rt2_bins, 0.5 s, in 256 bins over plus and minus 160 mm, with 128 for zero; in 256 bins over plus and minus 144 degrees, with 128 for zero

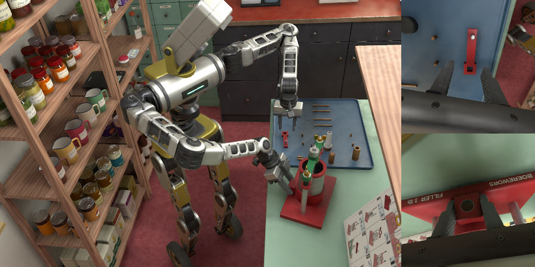R 484 120 919, 51 26 -82, -45 89 0, 39. L 268 325 954, 0 0 -100, -81 -59 0, 45. Base. Camera 1108 -613 2031, -65 39 -65, 60 79 -11

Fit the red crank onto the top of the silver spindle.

0 128 128 128 128 128 128 192 112 139 110 128 128 136 151 128 128 128
